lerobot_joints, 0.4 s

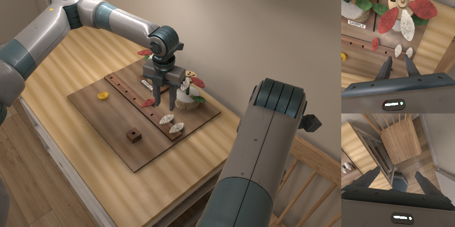R joints 109 5 -94 63 -72 96 -121, 681 30 277, 0 0 -100, 0 -100 0, 128. L joints 104 70 -104 109 94 -87 99, 534 450 118, 1 0 -100, 87 -50 0, 44. Torso joints 620. Base. Camera 495 -268 862, 6 67 -74, 100 -8 0
{"right_j1.pos": 108.8, "right_j2.pos": 4.7, "right_j3.pos": -94.0, "right_j4.pos": 63.3, "right_j5.pos": -72.2, "right_j6.pos": 96.2, "right_j7.pos": -121.1, "right_grip.pos": 100, "left_j1.pos": 103.9, "left_j2.pos": 69.7, "left_j3.pos": -103.9, "left_j4.pos": 108.8, "left_j5.pos": 93.7, "left_j6.pos": -87.5, "left_j7.pos": 98.7, "left_grip.pos": 34, "t1.pos": 620.3, "forward.pos": 0.0, "left.pos": 0.0, "turn_left.pos": 0.0}

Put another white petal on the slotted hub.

{"right_j1.pos": 109.0, "right_j2.pos": 4.7, "right_j3.pos": -93.9, "right_j4.pos": 63.3, "right_j5.pos": -72.1, "right_j6.pos": 96.4, "right_j7.pos": -121.1, "right_grip.pos": 100, "left_j1.pos": 100.0, "left_j2.pos": 68.9, "left_j3.pos": -107.4, "left_j4.pos": 105.8, "left_j5.pos": 91.1, "left_j6.pos": -81.2, "left_j7.pos": 72.7, "left_grip.pos": 34, "t1.pos": 618.5, "forward.pos": -0.1, "left.pos": -0.1, "turn_left.pos": 0.0}
